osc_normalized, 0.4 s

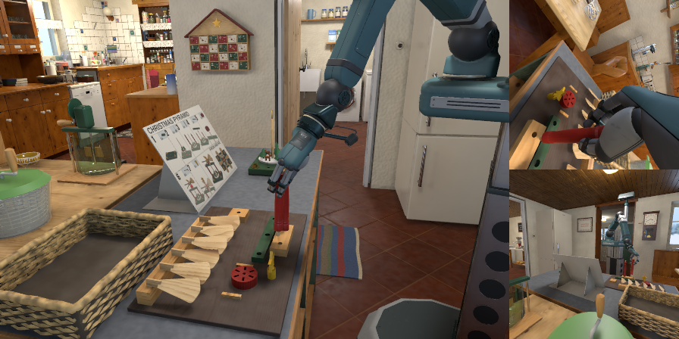R 351 535 174, 41 1 -91, -1 100 0, 14, tips 15 31 124, 24 60 126, 6 60 125. Base. Camera -15 1165 479, 54 -77 -34, -83 -56 -3

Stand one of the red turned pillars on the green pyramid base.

[0.191, 0.020, 0.333, -0.003, 0.013, -0.076, 0.99, 0.003, 0.007, 0.000, 0.000, 0.000, 0.000, 0.000, 0.000, 0.000, 0.000, 0.000, 0.000]
